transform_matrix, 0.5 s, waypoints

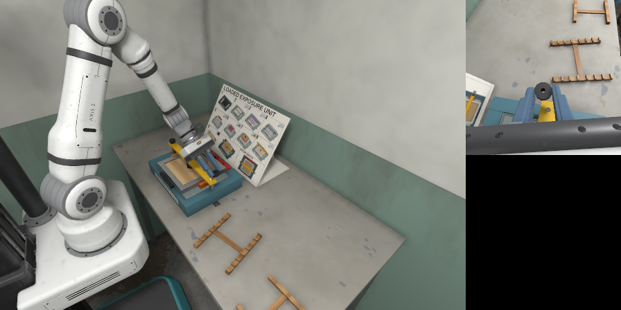R 449 23 152, 25 -66 -71, -94 -35 0, 25. Base. Camera 164 -589 735, 40 68 -61, 86 -52 -1
matrix: 0.252 -0.935 0.250 0.449 -0.660 -0.355 -0.662 0.023 0.707 0.002 -0.707 0.152; gripper: 0.025
base: 0.000 0.000 0.000

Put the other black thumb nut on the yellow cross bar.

matrix: 0.262 -0.931 0.255 0.437 -0.664 -0.365 -0.653 0.041 0.701 0.002 -0.713 0.148; gripper: 0.000
